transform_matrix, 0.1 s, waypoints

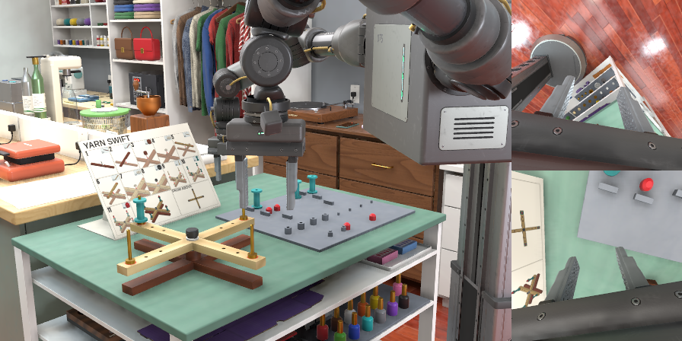R 406 -663 135, 0 1 -100, -91 40 0, 51. L 401 259 335, 0 0 -100, 96 -27 0, 60. Base. Camera 509 1138 600, -10 -97 -24, -99 11 -1
right matrix: -0.404 -0.915 0.003 0.406 -0.915 0.404 0.008 -0.663 -0.008 0.001 -1.000 0.135; gripper: 0.051
left matrix: 0.269 0.963 -0.002 0.401 0.963 -0.269 -0.003 0.259 -0.003 -0.001 -1.000 0.335; gripper: 0.060
base: 0.000 0.000 0.000

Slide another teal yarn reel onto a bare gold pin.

right matrix: -0.389 -0.921 -0.003 0.362 -0.921 0.389 -0.001 -0.699 0.002 0.002 -1.000 0.123
left matrix: 0.272 0.962 -0.008 0.401 0.962 -0.272 -0.004 0.259 -0.006 -0.006 -1.000 0.335
